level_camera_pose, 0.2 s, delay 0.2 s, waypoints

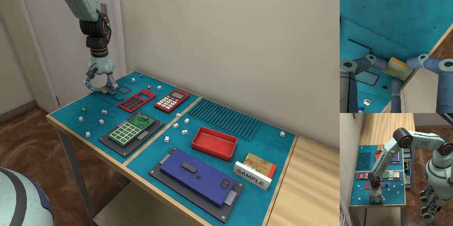R -234 461 731, -1 100 0, -78 -1 62, 37, tips 0 -25 132, 24 13 132, -24 13 132. Base. Camera 471, 2 61 79, 100 -4 0
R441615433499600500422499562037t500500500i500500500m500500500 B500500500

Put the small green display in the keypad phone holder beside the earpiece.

R444608429499600500422499562023t500501500i496499498m504499498
